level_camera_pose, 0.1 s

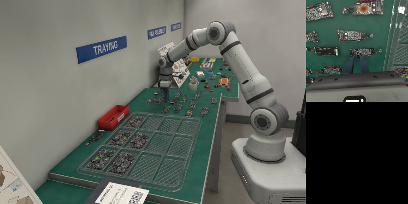R 61 480 1298, -1 100 -1, -27 -1 -96, 19. Base. Camera 1410, -1 35 94, 100 3 0
R515620574499600499473499404019 B500500500

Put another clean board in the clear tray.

R517623576500600500473500404019
